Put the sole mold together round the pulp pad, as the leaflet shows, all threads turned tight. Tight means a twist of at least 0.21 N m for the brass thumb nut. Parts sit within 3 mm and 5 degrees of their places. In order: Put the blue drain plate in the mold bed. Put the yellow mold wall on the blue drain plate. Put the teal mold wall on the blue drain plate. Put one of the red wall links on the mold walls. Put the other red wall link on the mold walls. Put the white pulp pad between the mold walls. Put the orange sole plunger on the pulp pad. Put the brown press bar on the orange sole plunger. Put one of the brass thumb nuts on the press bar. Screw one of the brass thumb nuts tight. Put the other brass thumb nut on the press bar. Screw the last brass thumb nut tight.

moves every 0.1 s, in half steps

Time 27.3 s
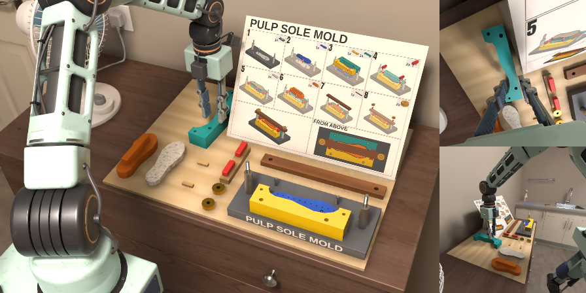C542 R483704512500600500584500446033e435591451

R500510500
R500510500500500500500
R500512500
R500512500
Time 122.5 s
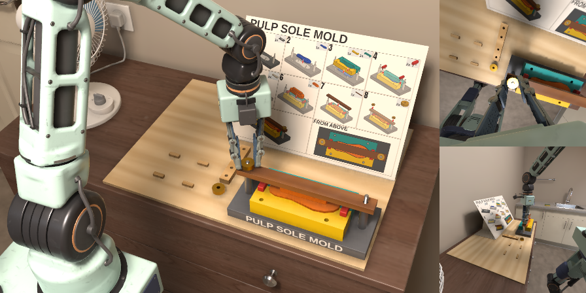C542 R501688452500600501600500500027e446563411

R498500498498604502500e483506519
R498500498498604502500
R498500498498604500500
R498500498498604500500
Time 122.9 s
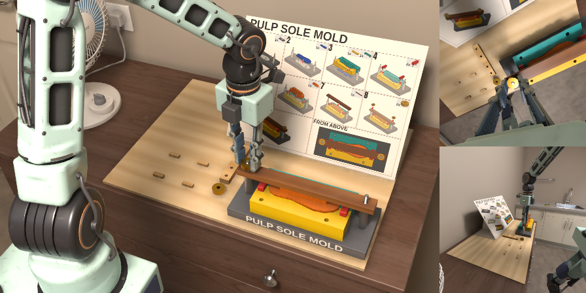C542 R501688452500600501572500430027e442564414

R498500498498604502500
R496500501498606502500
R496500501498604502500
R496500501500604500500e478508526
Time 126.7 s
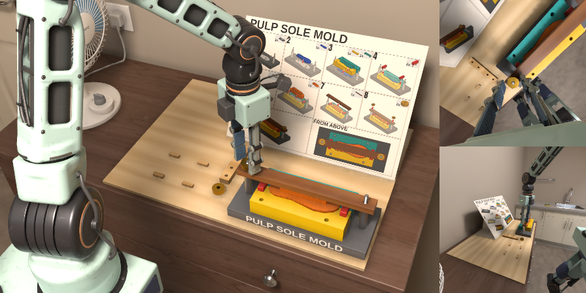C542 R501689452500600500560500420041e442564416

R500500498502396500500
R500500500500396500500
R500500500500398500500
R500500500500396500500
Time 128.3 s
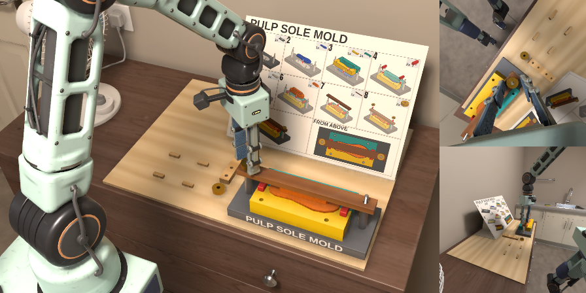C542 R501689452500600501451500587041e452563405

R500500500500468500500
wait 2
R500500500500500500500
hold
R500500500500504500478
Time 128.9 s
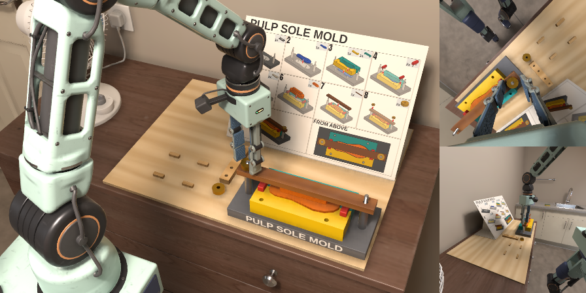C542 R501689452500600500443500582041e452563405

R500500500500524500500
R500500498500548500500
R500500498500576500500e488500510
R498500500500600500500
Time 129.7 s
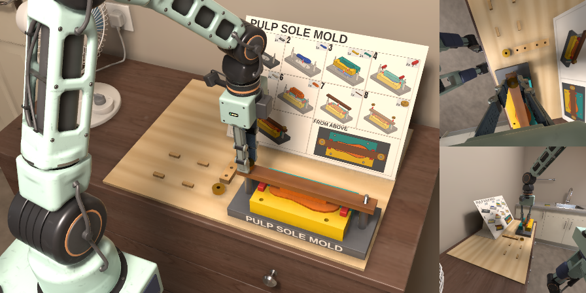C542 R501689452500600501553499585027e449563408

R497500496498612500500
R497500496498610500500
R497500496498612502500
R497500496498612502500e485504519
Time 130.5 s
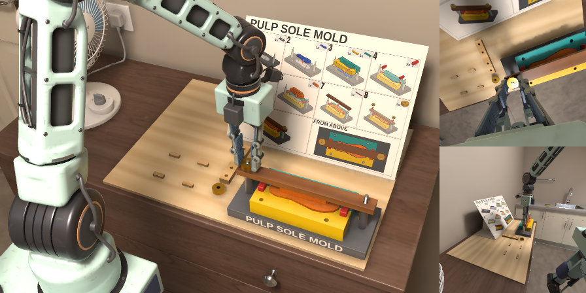C542 R501689452500600501578500438027e443564414

R497500496498608502500
R497500496498602502500e481506521
R497500496498584500500
R496500499498558500500
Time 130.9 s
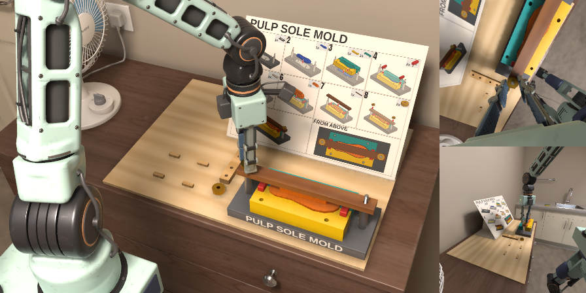C542 R501689452500600501517501401027e440565418

R498500498498542502500
R498500498498536502500
R498500498498532500500
R496500499500532500500
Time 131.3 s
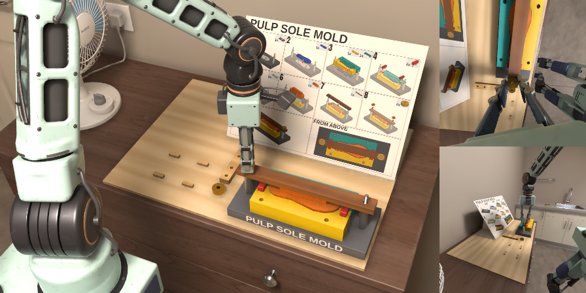C542 R501689452500600501491501400027e438566419

R496500499500532500500
R498500498500532502500
R498500498500532502500
R498500498498532500500
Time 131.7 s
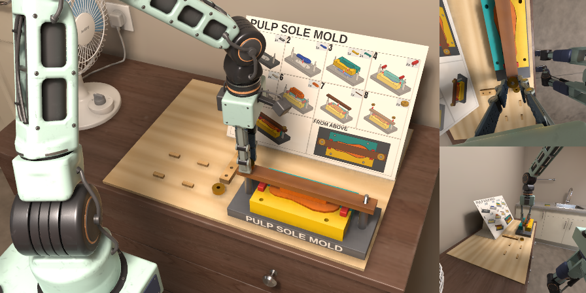C542 R501689452500600501464501407027e437566421

R496500499498532500500
R498500498500532500500
R498500498500524502500
R500500500500492500500
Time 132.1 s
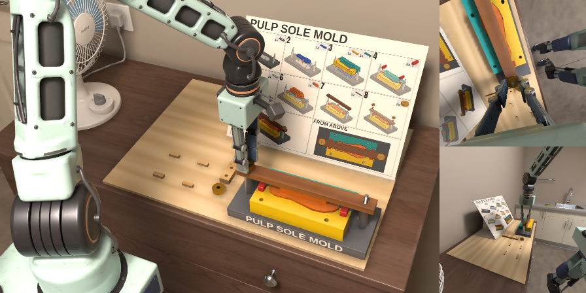C542 R501689452500600501446501416028e436567422

hold
hold
hold
hold
R500500500500504500500
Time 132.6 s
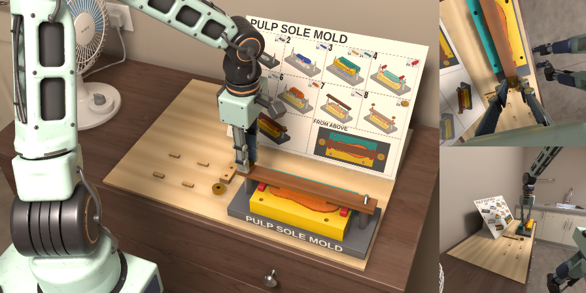C542 R501689452500600501452501412027e436566422

R500500500500510500500
R500500500500514500500
R500500500500516500500
R500500500500516500500
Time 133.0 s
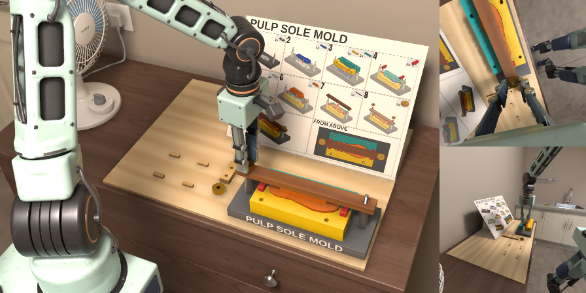C542 R501689452500600501445501417028e436567422

R500500500500514500500
hold
hold
hold
R500500498500502500512
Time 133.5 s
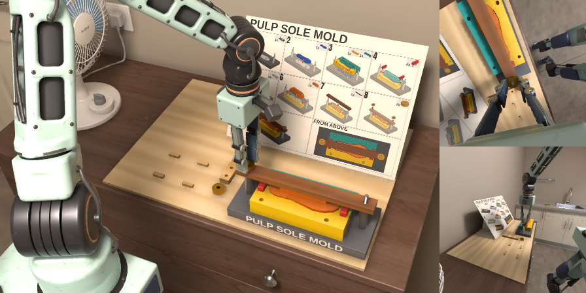C542 R501689452500600501442501419028e436567422

hold
hold
R500500502500502500500
R500500502
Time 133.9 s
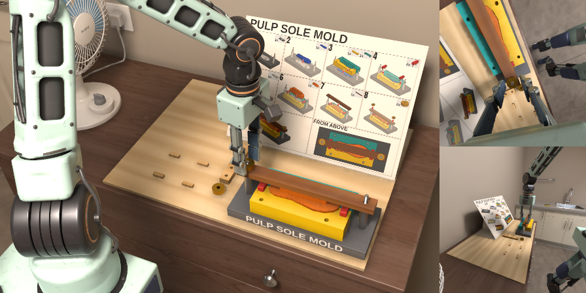C542 R501689452500600500441501419040e436567422

hold
R500494500
R500484500
R498468498500496500500
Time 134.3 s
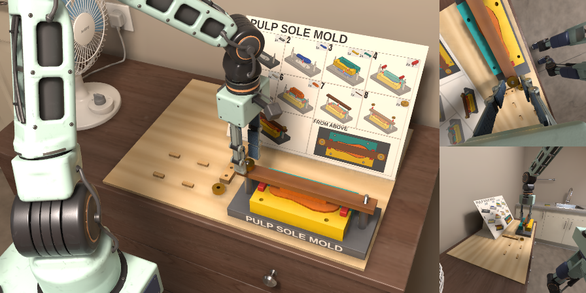C542 R501688452500600500441501420040e435566421

R491450493500490500500
R478446490500478500500
R465460484500462500500
R457480483498448500500
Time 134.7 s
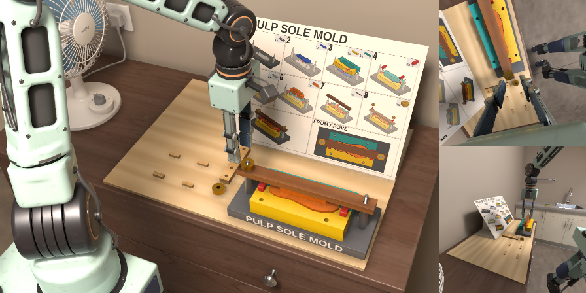C542 R498678450501600501451501413040e433561409

R453494486498440500500
R456508493500436502500
R464516500500436502500
R471524507498436500500
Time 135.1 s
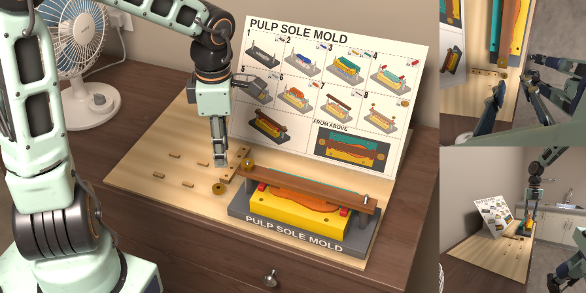C542 R487678448500600501501501400040e432558400

R476532514498436500500
R484540523500436500500
R489548532500434500500
R496558537500438502500
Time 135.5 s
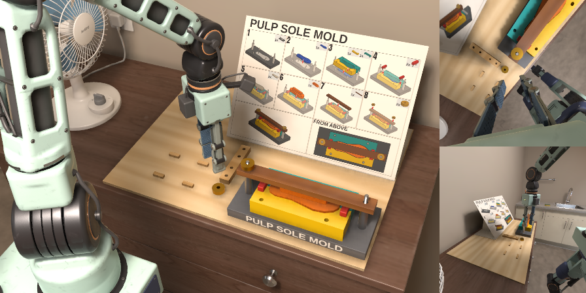C542 R484685452500600500542500409040e433560408

R501570538500446502500
R505570532502460500500
R503564520502476500500e514528556
R501548508502490500500
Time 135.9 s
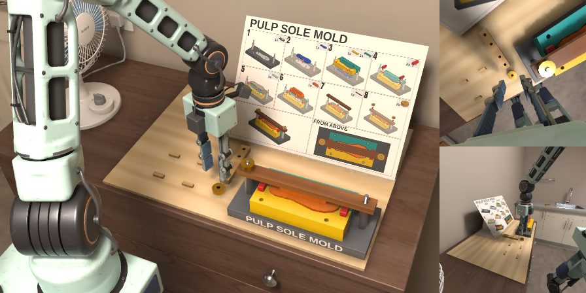C542 R484702459500600499572500431040e436567423

R500528502
R500514498
R500506500
R500504500
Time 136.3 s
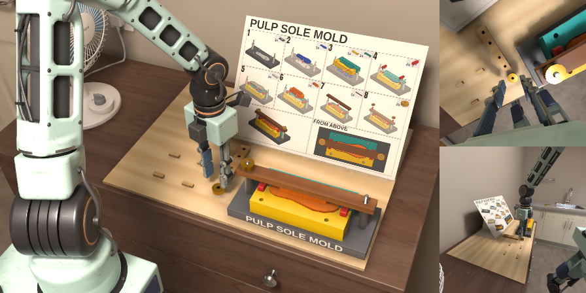C542 R484706460500600500573500432040e438569426

hold
hold
hold
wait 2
R500508500
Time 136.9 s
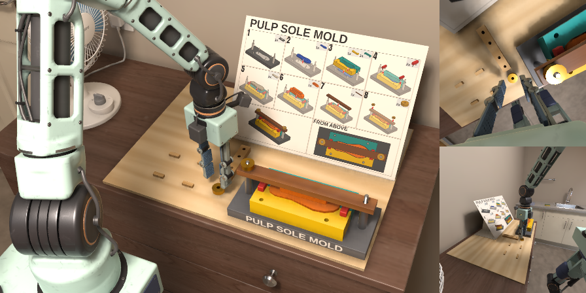C542 R484706460500600500573500432040e438569426

R500518500500498500500
R500528500
R500530500
R500526500
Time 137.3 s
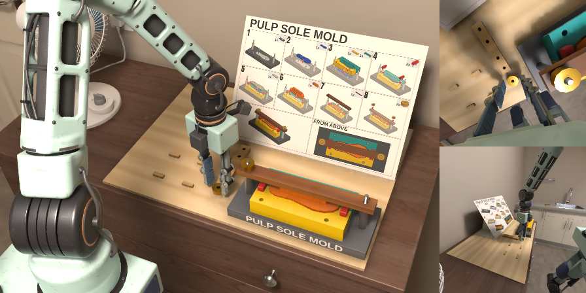C542 R484711459500600500574500432040e440571429

R500518500
hold
R500502500
hold
hold
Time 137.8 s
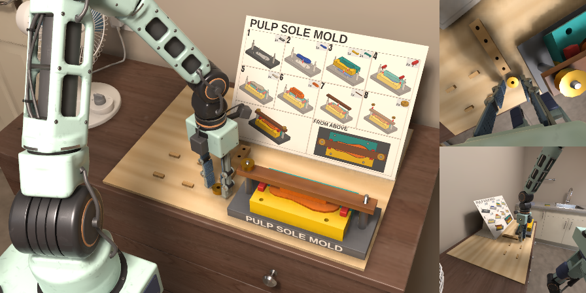C542 R484714459500600500574500432040e441573431

R500500502500498498479
hold
R500500500500500500500
hold
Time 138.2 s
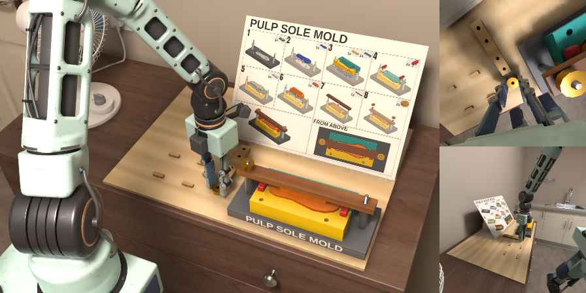C542 R484714460500600500574500433027e440573431

hold
hold
R500494500
R500482500
R500464500
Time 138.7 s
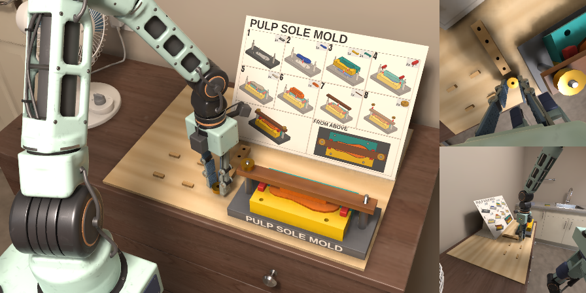C542 R484712460500600500574500433027e440572430

R500448498500498500500
R501428496500496500500
R505410493500492500500
R508400488498484500500
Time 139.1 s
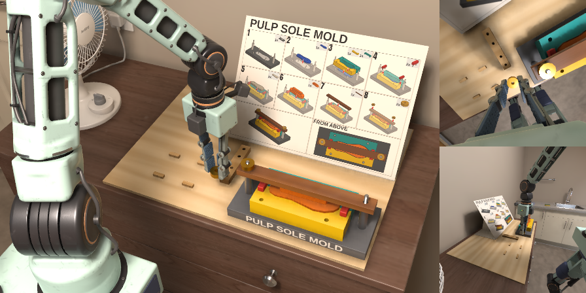C542 R484697459501600501576500435027e436565418

R513396482498478500500
R522400472498468500500
R530404464498458502500
R540412459498446502500
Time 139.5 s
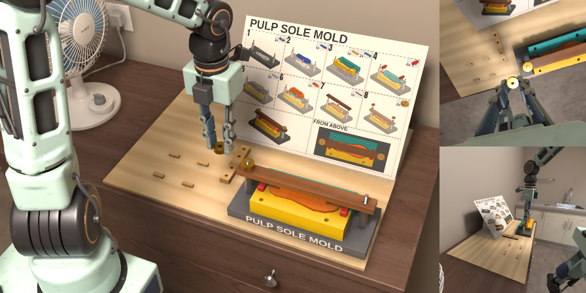C542 R489675453500600500589500455027e435559401

R549426455500438500500
R555444454500434500500
R559458453498432500500
R560474459498434498500
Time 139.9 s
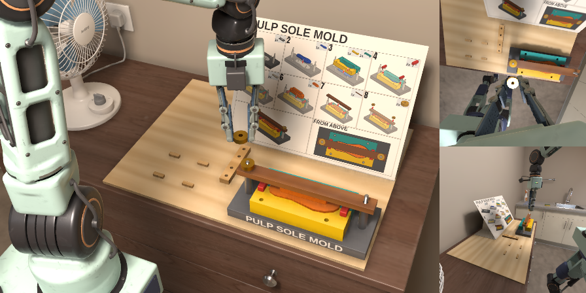C542 R500662443500600500600500501027e436557393

R564484461500434498500
R569492462500432500500
R573500463500432500500
R578508468500432498500
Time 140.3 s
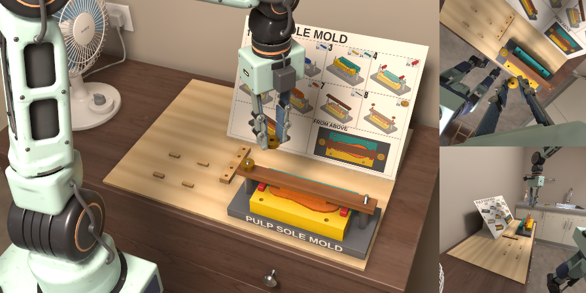C542 R513659435500600500590500543027e441559398

R580512470500432498500e540518544
R582518472500432498500e548522544
R587524475502432498500
R589530476502432498500
